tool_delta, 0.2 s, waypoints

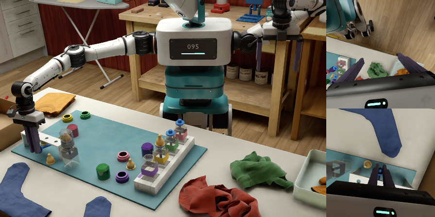R -562 855 1269, 2 99 -12, -89 8 45, 15. L 416 586 1372, 0 100 0, 99 0 -12, 128. Base. Camera 916, -2 48 88, 100 5 0

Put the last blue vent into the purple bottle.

R510499489510511488496 L500500500 B500500500
